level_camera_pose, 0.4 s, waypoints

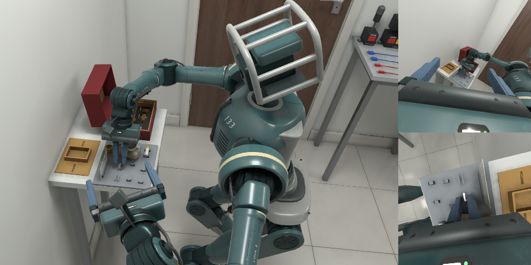R -169 904 809, -4 94 -34, -100 -2 5, 15. L -104 599 486, -38 13 92, 92 -10 39, 110. Base. Camera 946, 6 68 73, 100 -9 0
R458726452496594466400498505015 L474650372462513592592490539110 B500500500

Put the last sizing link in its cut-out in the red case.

R457729451496594466400498505012
